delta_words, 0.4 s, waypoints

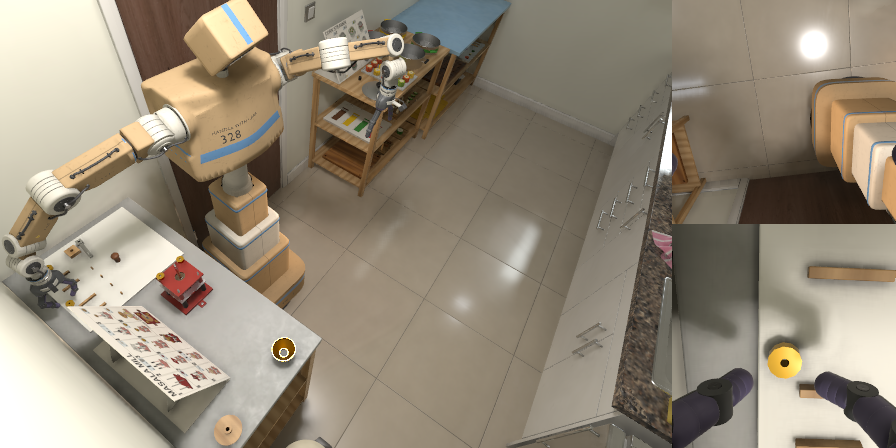R -788 1244 558, 0 100 0, 57 0 82, 37, tips 0 -27 146, 0 26 147. L 263 902 1177, 0 100 0, -64 0 -77, 126, tips 0 75 146, 0 -74 147. Base. Camera 1305, 8 79 60, 99 -10 0

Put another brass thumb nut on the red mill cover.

R down 35 away 1 tipaway 0 open 1t500500500i500500500 L right 0 tipaway 0 B500500500
